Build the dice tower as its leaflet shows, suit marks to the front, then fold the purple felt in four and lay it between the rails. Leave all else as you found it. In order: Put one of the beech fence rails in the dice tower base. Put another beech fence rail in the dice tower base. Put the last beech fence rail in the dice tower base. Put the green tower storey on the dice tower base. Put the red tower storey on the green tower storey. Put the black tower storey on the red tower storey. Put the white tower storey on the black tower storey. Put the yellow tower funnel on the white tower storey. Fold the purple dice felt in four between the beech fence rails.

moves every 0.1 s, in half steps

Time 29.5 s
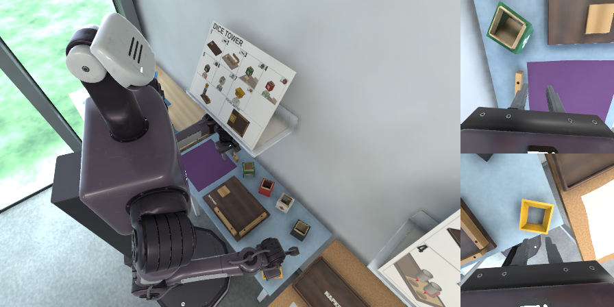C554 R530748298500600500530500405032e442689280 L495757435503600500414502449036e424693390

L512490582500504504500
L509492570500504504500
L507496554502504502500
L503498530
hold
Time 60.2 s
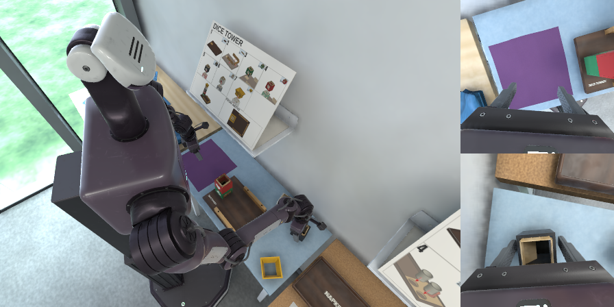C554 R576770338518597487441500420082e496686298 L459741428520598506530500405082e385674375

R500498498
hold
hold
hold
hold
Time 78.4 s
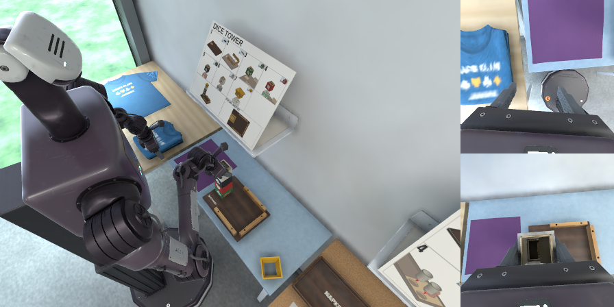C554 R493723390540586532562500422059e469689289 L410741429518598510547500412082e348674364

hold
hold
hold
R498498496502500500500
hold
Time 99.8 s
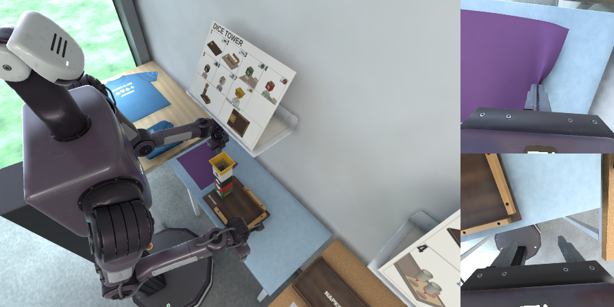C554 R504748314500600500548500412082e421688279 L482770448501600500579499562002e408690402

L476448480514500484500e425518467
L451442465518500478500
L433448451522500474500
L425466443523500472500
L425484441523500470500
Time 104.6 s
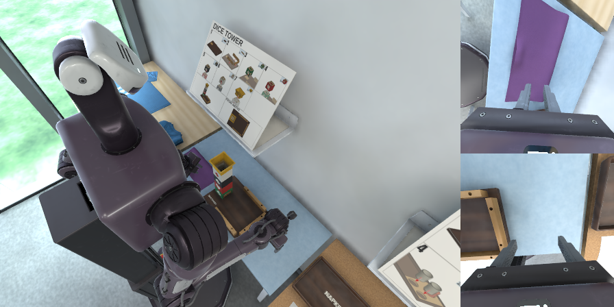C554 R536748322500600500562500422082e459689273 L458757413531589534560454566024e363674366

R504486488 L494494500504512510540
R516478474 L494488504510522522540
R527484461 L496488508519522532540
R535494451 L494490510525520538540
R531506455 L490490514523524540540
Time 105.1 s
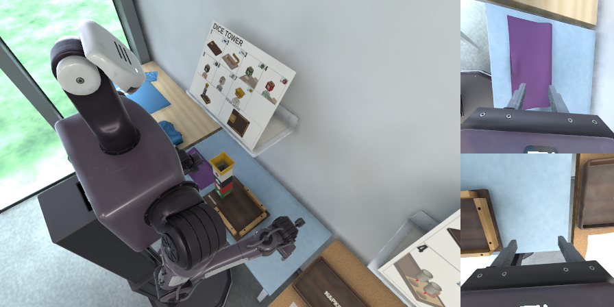C554 R542745313500600501562500421082e458689278 L457755415515589543581464546051e367677379

R521518468 L488488518517526542540
R510516482 L490490518503528540534
L492494516487528536500
R498500498 L494496514477530530500
L496496514472534527500
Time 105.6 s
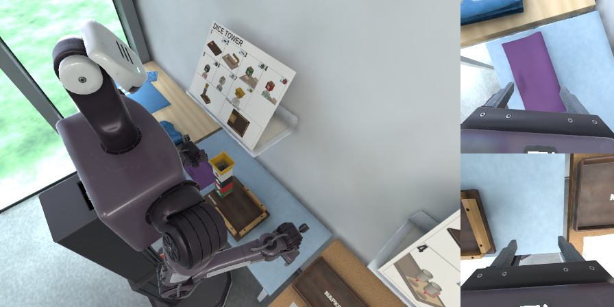C554 R544748310500600500562500422082e459689280 L455753420496594534598496521092e375681391

L494498514472542523500
R500500498500502500500 L496502516476548516500
L496506514480554510500
L498506514482558506500
L498508514484560500500
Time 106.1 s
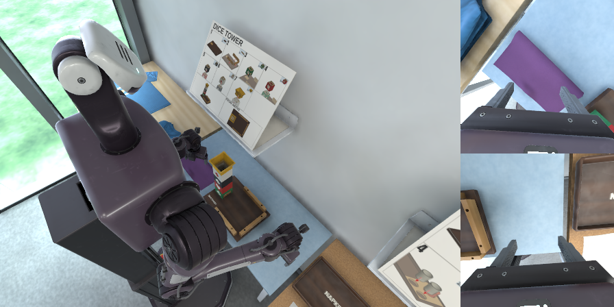C554 R544748310500600500561500421082e459689279 L454754425497599516595508470092e381686369

L498510512484560498500
R498498498 L496510510484560498500
L496510510484558500500
L496510508488550502500
L496510506492540504500
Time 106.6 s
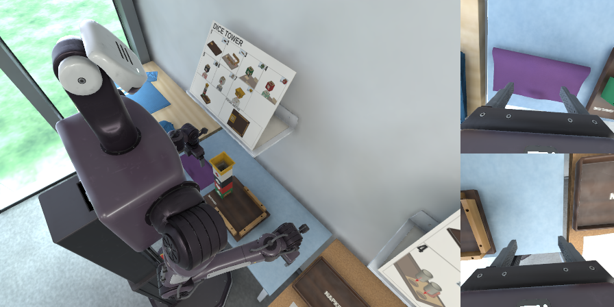C554 R544748309500600500561500421082e459689279 L454757427501600501567500426092e397689356

L496508504496524502500
L498502500498510500500
L500498498500502500500
hold
L498500500
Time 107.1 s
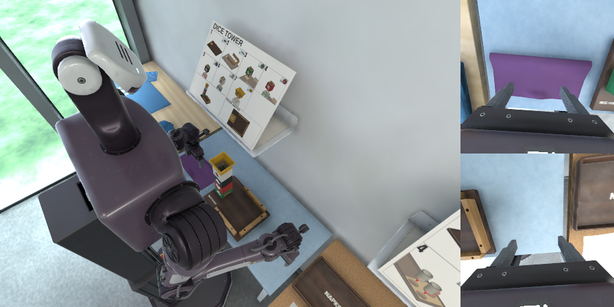C554 R544748309500600500561500421082e459689279 L454758427500600500561500421092e399690357

L498518500
L500542498
L500554496
L500556498
L500546496
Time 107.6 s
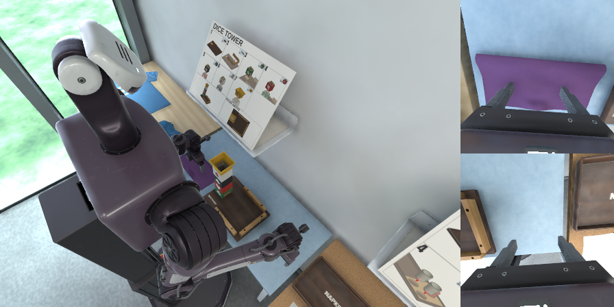C554 R544748310500600500561500421082e459689279 L454771427500600500561500421092e398690360

L498532498502498500489
L496518500
L498506500500500500490
L498504500500500502490
L496504500500500502490
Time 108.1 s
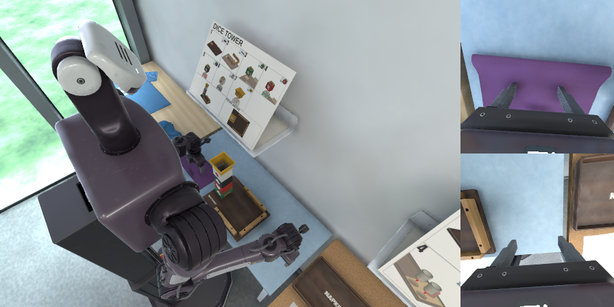C554 R544748309500600500561500421082e459689279 L454773427500600500562500421082e398691362

L496504502500500500490
L494504502500500500490
L494504500500500500490
L494504500500500500490
L494504502500500500490
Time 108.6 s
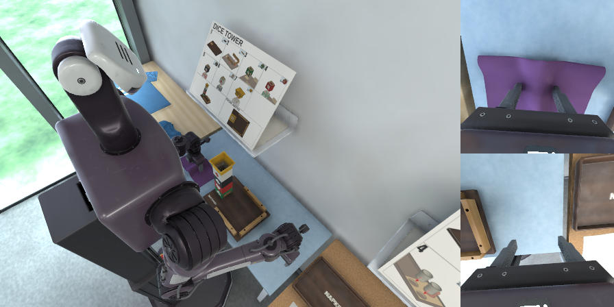C554 R544748309500600500561500421082e459689279 L453773428500600500562500421062e399691362

L494504502500500502490
L494504500500500502490
L496504500500500500490
L494504500500500500490
L494504500500500500490
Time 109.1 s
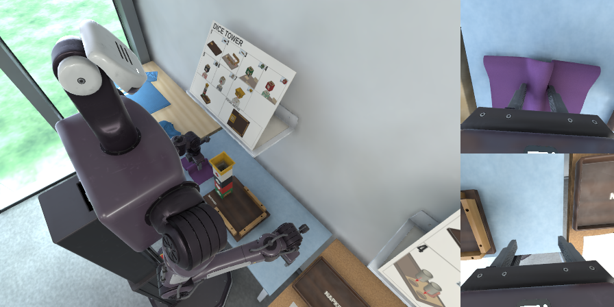C554 R544748309500600500561500421082e459689279 L453773429500600500562500421035e399691362

L496504500500500500490
L496504498500500500490
L496504498500500500490
L496504498500500500490
L498504498500500500490
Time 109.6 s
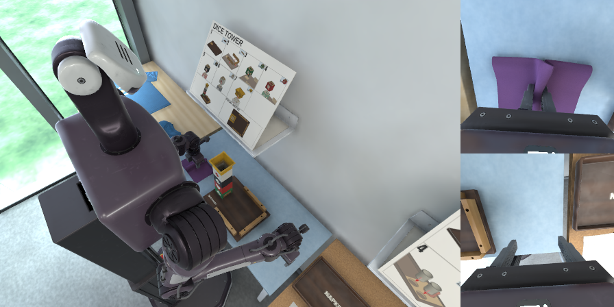C554 R544748309500600500561500421082e459689279 L453773429500600500562500421013e399691362

L498504498500500502493
L496504498500500502493
L496504498500500500495
L496502498500500500495
L498488496500500500495
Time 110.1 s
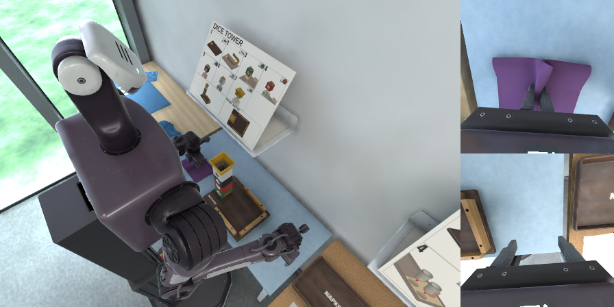C554 R544748309500600500561500421082e459689279 L453773429500600501562501421009e398691362

L498468496
L500448496
L502436494
L502432492
L502432492
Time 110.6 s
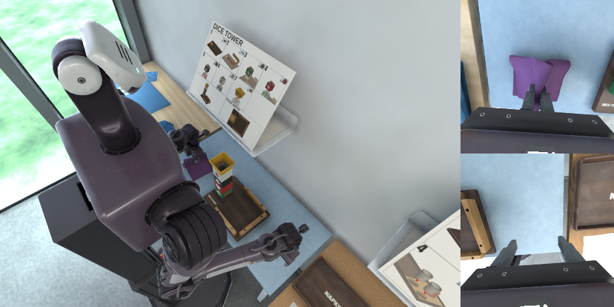C554 R544748309500600500561500421082e459689279 L453758427500600501562501421009e397690358

L502440494
L502452496
L500470498
hold
hold
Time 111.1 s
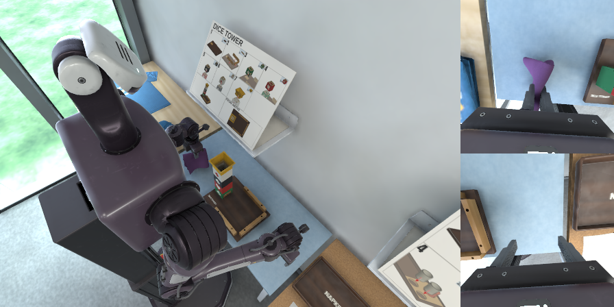C554 R544748310500600500561500421082e459689279 L454749427500600501561501421009e398689356

hold
hold
hold
hold
hold
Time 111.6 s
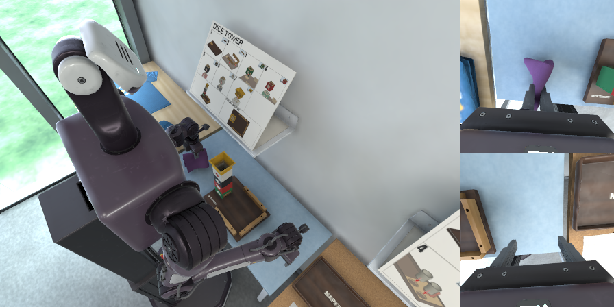C554 R544748310500600500561500421082e459689279 L454749427500600501562501421009e398689356

L500498500
hold
hold
hold
hold
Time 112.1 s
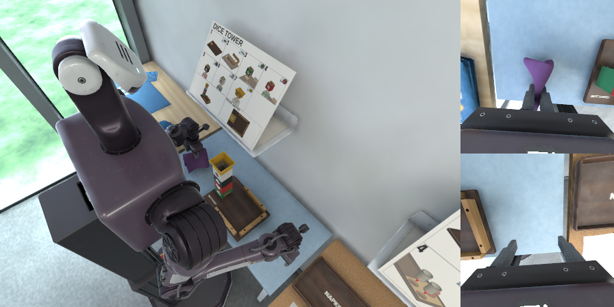C554 R544748310500600500561500421082e459689279 L454749427500600501562501421009e398689356

hold
hold
hold
L498484482498490498500
L499470462498478498500
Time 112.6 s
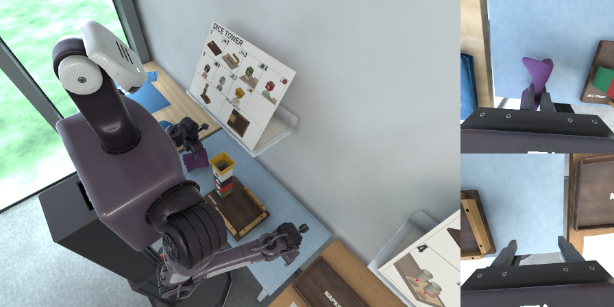C554 R544748310500600500561500421082e459689279 L454747425501600500566499425009e398689355

L503468436498470498500
L502474414498466498500
L502480402498464498500
L504484398496464496500
L506488398496464496500
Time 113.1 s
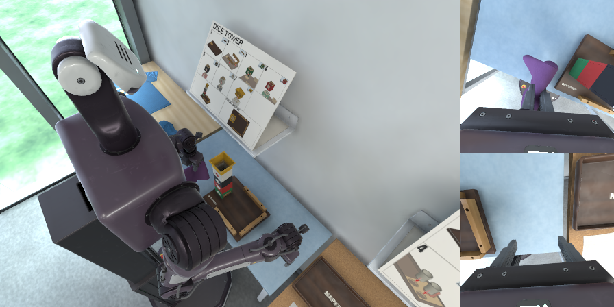C554 R544748309500600500561500421082e459689279 L456741400503600499587497451009e381682350

L510488398498464496500
L516488396496464494500
L524486398494464492500
L534484401494464490500
L544482405496464490500
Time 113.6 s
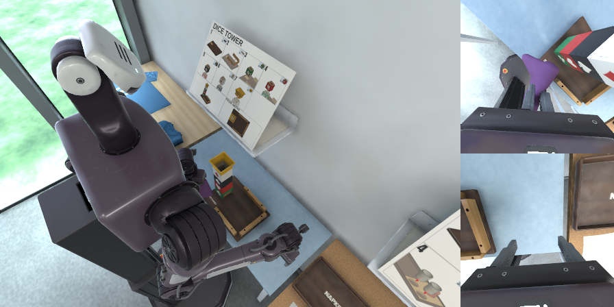C554 R544748309500600500561500421082e459689279 L462737372510600498598490483009e367678373

L560480413494466486500
L573478425494468482500
L587478438496468480500
L595482460498468482500
L602488482500466484500
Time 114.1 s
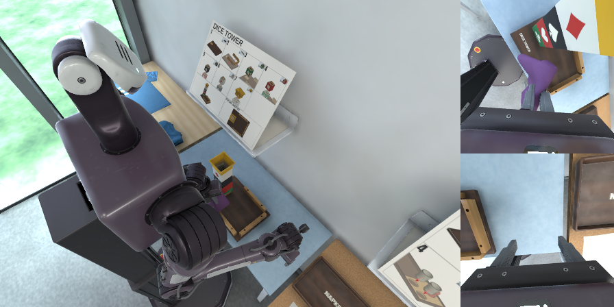C554 R544748310500600500561500421082e459689279 L484732356525597500596475515009e388686395

L604494502502466488500
L600502524504466492500
L597508538504464494500
L593512548504464496500
L587514550504466498500
